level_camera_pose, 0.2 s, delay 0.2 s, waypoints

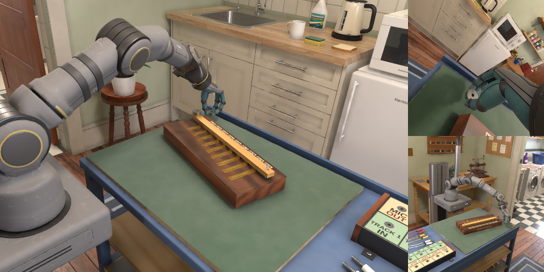R 47 482 1018, 0 100 0, 85 0 52, 19, tips 12 21 105, 20 52 105, 5 54 105. Base. Camera 540, 2 49 87, 100 -5 0
R512620504500600500585500552019t500500500i500500500m500500500 B500500500

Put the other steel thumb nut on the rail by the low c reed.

R516610492500600500570500571005t501510498i499496499m500496498
